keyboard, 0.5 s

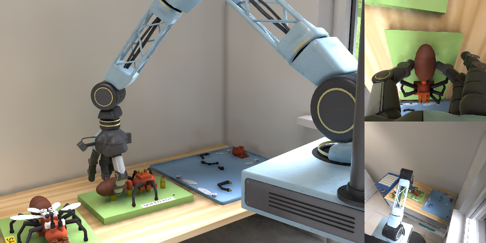R -220 505 1330, -2 100 3, -53 -4 85, 48, tips 0 -37 175, 30 94 176, 0 34 177, -30 103 173. Camera 1361, 0 23 97, 100 2 0

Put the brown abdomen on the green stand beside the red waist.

> r12 z3 thumb 0 -30 9 middle 0 43 17 ring 0 -4 3
